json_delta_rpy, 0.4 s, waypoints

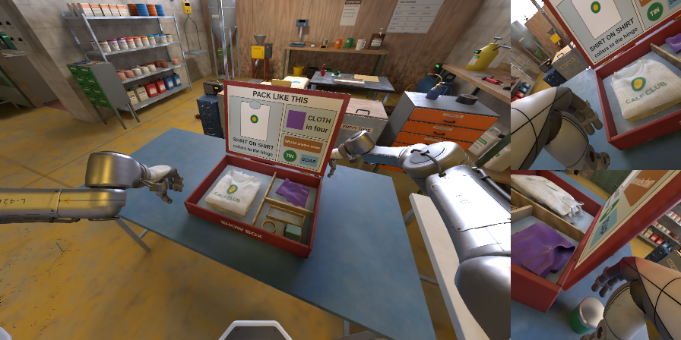R 771 -332 58, -4 3 -100, 50 87 0, 68, tips 12 9 134, 26 93 136, 7 93 135, -11 43 72. L 519 281 194, 0 1 -100, -98 18 0, 35, tips 14 -25 134, 24 -76 135, 6 -77 136, -12 -77 131. Base. Head 0 42. Camera 140 0 649, 74 0 -67, 0 -100 0

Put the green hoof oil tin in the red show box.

{"right": {"position": {"x": 1.0, "y": 0.5, "z": -21.1}, "rotation": {"roll": 0.0, "pitch": -0.2, "yaw": -0.1}, "thumb": {"thumb_x": -0.2, "thumb_y": 0.0, "thumb_z": 0.2}, "index": {"index_x": 0.0, "index_y": 0.2, "index_z": 0.0}, "middle": {"middle_x": 0.0, "middle_y": 0.2, "middle_z": -0.4}, "ring": {"ring_x": 0.0, "ring_y": 0.0, "ring_z": 0.5}}, "left": {"position": {"x": 0.1, "y": 0.0, "z": -0.1}, "thumb": {"thumb_x": -0.2, "thumb_y": 0.4, "thumb_z": -0.5}, "index": {"index_x": 0.0, "index_y": -0.6, "index_z": -0.1}, "middle": {"middle_x": 0.0, "middle_y": -0.1, "middle_z": 0.3}}}
